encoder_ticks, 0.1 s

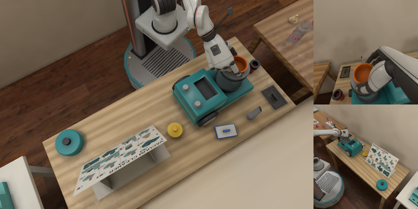R joints 25 -12 122 38 32 -12, 608 -100 254, 42 49 -76, 76 -65 0, 60, tips 23 10 177, 23 119 178, 9 64 89, -15 61 79, -31 60 72. Torso joints 320. Base. Camera 715 -697 1133, -26 22 -94, 73 69 -4
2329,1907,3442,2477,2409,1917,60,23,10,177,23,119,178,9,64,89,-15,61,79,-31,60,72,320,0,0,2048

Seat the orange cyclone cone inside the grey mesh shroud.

2328,1914,3448,2484,2406,1913,44,22,29,176,23,102,177,9,63,89,-14,61,79,-31,59,72,320,0,0,2048
